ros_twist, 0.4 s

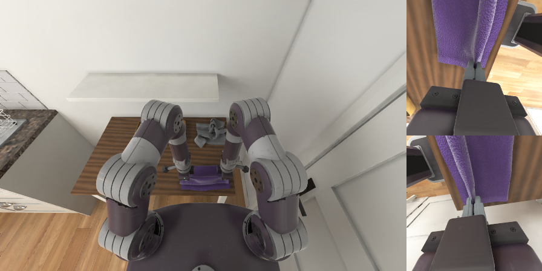R 336 -114 69, 1 0 -100, 100 1 1, 7. L 331 92 71, -1 0 -100, -100 1 1, 6. Base. Head 0 52. Camera 17 0 846, 61 0 -79, 0 -100 0

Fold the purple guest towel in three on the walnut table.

right_twist: {linear: {x: -0.030, y: -0.001, z: -0.069}, angular: {x: 0.00, y: 0.00, z: 0.00}}
right_gripper: {position: 0.004}
left_twist: {linear: {x: -0.029, y: 0.000, z: -0.068}, angular: {x: 0.00, y: 0.00, z: 0.00}}
left_gripper: {position: 0.004}
cmd_vel: {linear: {x: 0.000, y: 0.000}, angular: {z: 0.000}}
head: {pan: 0.00, tilt: 0.00}
